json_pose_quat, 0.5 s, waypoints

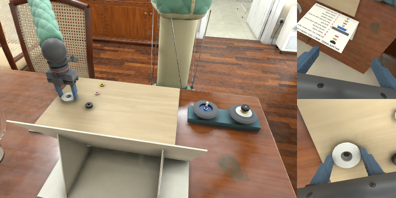R 757 -515 30, 0 0 -100, 11 99 0, 58. L 934 74 512, 30 -33 -90, 5 94 -33, 110. Camera 1414 -126 578, -77 -5 -64, -7 100 1
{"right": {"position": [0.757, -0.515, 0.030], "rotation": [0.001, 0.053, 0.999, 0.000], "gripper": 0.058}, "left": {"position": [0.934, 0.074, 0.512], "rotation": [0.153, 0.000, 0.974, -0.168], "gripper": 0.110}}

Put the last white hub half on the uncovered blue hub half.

{"right": {"position": [0.773, -0.380, 0.084], "rotation": [0.002, 0.053, 0.999, 0.000], "gripper": 0.052}, "left": {"position": [0.935, 0.074, 0.512]}}
